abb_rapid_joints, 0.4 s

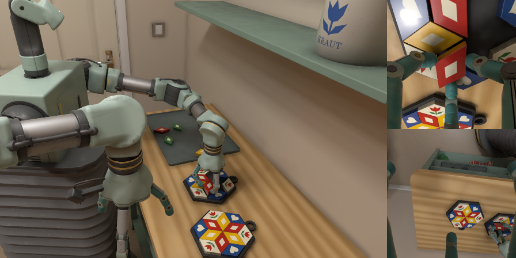R joints -16 119 27 121 -92 99 99, 355 -373 284, 0 0 -100, 0 100 0, 142, tips 0 -82 147, 71 41 147, -71 41 147. L joints 78 12 -86 79 -137 108 82, 539 21 47, 0 0 -100, 64 77 0, 42, tips 0 28 146, 26 -14 146, -25 -14 146. Torso joints 394. Base. Camera 468 -773 749, 0 86 -51, 100 2 4
T_ROB_R: MoveAbsJ [-16.1,119.3,26.8,120.5,-92.2,99.2,99.3], vmax, fine, tool0;
T_ROB_R: g_MoveTo 142.1;
T_ROB_R: Set_thumb [0.0,-81.8,146.7];
T_ROB_R: Set_index [70.7,40.8,146.7];
T_ROB_R: Set_middle [-70.7,40.8,146.7];
T_ROB_L: MoveAbsJ [78.0,12.4,-85.8,79.2,-137.0,108.4,82.1], vmax, fine, tool0;
T_ROB_L: g_MoveTo 41.5;
T_ROB_L: Set_thumb [0.0,28.1,146.4];
T_ROB_L: Set_index [26.0,-14.4,146.3];
T_ROB_L: Set_middle [-24.6,-14.3,146.1];
Set_torso [394.0];
Set_base [0.0,0.0,0.0];

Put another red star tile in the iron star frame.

T_ROB_L: MoveAbsJ [77.2,12.3,-86.0,79.1,-137.4,107.7,82.4], vmax, fine, tool0;
T_ROB_L: g_MoveTo 26.7;
T_ROB_L: Set_thumb [0.0,24.0,145.2];
T_ROB_L: Set_index [18.4,-10.4,144.1];
T_ROB_L: Set_middle [-18.9,-12.8,144.2];
Set_base [0.0,0.1,0.0];
